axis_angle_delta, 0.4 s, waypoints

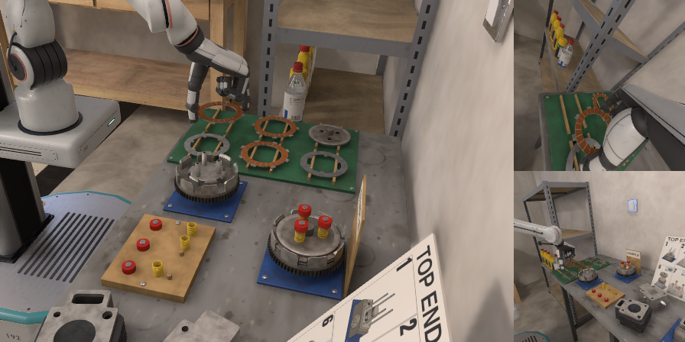R 573 -76 887, 2 1 -100, 76 65 2, 81, tips 21 -4 176, 21 134 178, 9 64 89, -15 60 80, -31 59 73. Camera 804 -1034 1374, -11 82 -56, 98 17 5

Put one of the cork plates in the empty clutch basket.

position: 1.9 -14.2 4.2; rotation: -0.20 0.03 0.98 1.4; gripper: 6.6; thumb: 0.0 1.5 0.1; index: 0.0 -1.3 0.2; middle: 0.0 0.0 0.0; ring: 0.0 0.0 0.0; little: 0.1 -0.1 0.0
